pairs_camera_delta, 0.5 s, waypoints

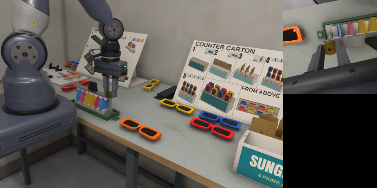R -111 -4 805, -5 93 35, -87 -22 45, 25. Base. Camera 1180, 5 -93 -35

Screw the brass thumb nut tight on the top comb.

position x=+0 y=+1 z=+0 rotation rx=-1.3 ry=+21.8 rz=+8.2 grip=-25 | base forward=+0 left=+0 turn_left=+0.0
